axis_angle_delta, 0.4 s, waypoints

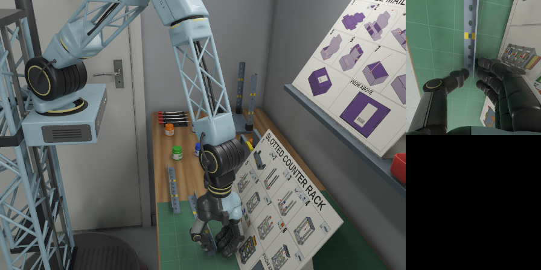R 505 -405 832, 0 0 -100, 99 10 0, 17, tips 0 -21 176, 30 19 178, 0 19 178, -30 19 178. Base. Camera 349 -1068 1509, 15 88 -45, 99 -15 3

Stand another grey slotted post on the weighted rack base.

position: 0.0 0.0 -0.6; rotation: -0.49 -0.85 -0.20 0.2; gripper: 1.7; thumb: 0.0 0.0 0.0; index: 0.0 0.0 0.0; middle: 0.0 0.0 0.0; ring: 0.0 -0.1 0.0
base: 0.0 0.0 0.0
